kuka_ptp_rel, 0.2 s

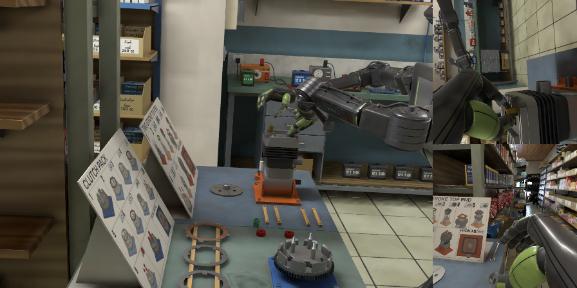R joints 58 84 -72 108 -165 0 -74, 540 -322 214, 48 62 -62, 86 -17 49, 47, tips 15 16 124, 21 78 126, 4 78 126, -13 78 122, -28 80 109. L joints 85 41 -79 95 124 -57 -105, 498 27 223, 48 -48 -73, 70 71 -1, 0, tips 17 -38 123, 16 -59 125, 6 -45 63, -10 -43 56, -22 -42 51. Torso joints 462. Base. Camera 733 1591 611, 0 -96 -27, -100 -1 5

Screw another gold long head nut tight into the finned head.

R: PTP_REL {A1 0.09, A2 -0.05, A3 -0.11, A4 -0.11, A5 0.00, A6 -0.06, A7 0.00}
R: GRIP(46.8)
L: PTP_REL {A1 -0.15, A2 -0.17, A3 0.10, A4 -0.31, A5 -0.03, A6 0.19, A7 -0.15}
